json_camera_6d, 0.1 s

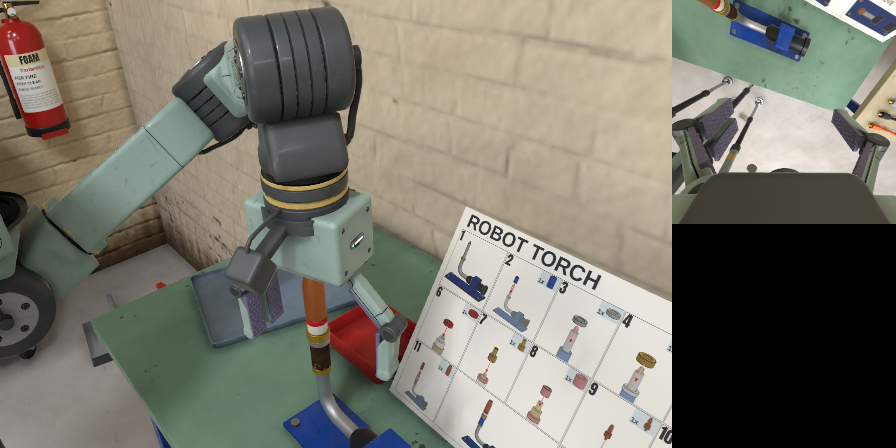R -12 106 506, 7 86 51, 84 23 -49, 116. Base. Camera 673, -7 -86 -51
{"arm": {"position": [-0.012, 0.106, 0.506], "rotation": [0.534, -0.464, 0.707, 0.843, 0.226, -0.488], "gripper": 0.116}, "base": [0.000, 0.000, 0.000]}

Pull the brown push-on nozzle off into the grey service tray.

{"arm": {"position": [-0.017, 0.087, 0.539], "rotation": [0.534, -0.463, 0.707, 0.843, 0.227, -0.488], "gripper": 0.076}, "base": [0.000, 0.000, 0.000]}
